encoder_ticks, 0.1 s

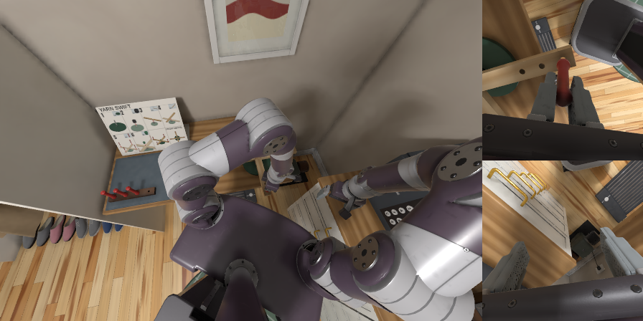R joints 10 2 31 127 3 19 -13, 325 -230 244, -1 1 -100, 0 100 1, 94. L joints -39 9 54 100 -11 18 147, 311 19 163, 0 6 -100, -99 -13 -1, 21. Torso joints 819. Base. Camera 34 26 879, 43 20 -88, 42 -91 -1
2163,2070,2402,3496,2077,2265,1904,94,1606,2149,2667,3189,1920,2254,3724,21,819,0,0,2048

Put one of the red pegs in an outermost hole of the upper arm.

2163,2070,2402,3496,2077,2265,1905,94,1607,2162,2677,3177,1905,2245,3738,0,819,0,0,2048
